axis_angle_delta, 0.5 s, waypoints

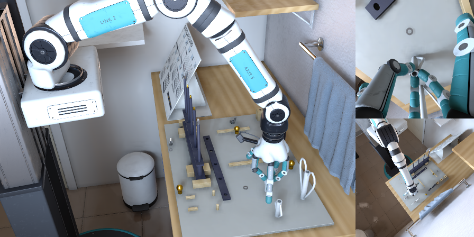R 621 -179 816, 0 0 -100, 100 -9 0, 11, tips 0 -12 145, 100 -33 139, 8 11 146, -9 12 146, -100 -33 139. Camera 199 -989 1635, 15 82 -55, 97 -22 -6

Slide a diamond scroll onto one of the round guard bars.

position: -1.7 1.6 9.2; gripper: 0.0; thumb: 0.0 1.3 -0.8; index: -0.8 0.2 0.5; middle: -0.9 -0.9 -0.7; ring: 0.8 -1.2 -0.8; little: 0.4 0.1 0.2
